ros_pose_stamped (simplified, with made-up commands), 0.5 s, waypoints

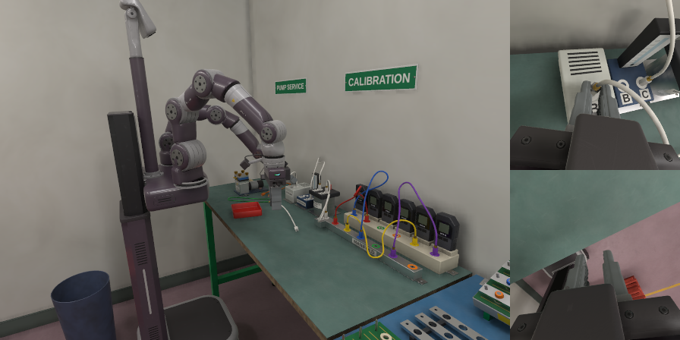R 254 -496 199, 0 0 -100, -29 -96 0, 23. L 598 -38 105, 66 -32 -68, -33 -93 12, 13. Base. Camera -141 -1259 533, 39 89 -25, 91 -41 -5
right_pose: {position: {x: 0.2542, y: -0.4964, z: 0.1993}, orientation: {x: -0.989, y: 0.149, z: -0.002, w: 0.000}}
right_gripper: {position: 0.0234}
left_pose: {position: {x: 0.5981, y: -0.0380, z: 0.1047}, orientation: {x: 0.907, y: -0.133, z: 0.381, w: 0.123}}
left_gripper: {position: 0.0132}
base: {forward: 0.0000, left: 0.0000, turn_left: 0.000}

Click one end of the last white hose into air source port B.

right_pose: {position: {x: 0.2543, y: -0.4964, z: 0.1993}, orientation: {x: -0.989, y: 0.149, z: -0.002, w: 0.000}}
left_pose: {position: {x: 0.5982, y: -0.0386, z: 0.0969}, orientation: {x: 0.907, y: -0.133, z: 0.381, w: 0.123}}
left_gripper: {position: 0.0000}
base: {forward: 0.0000, left: -0.0001, turn_left: 0.000}
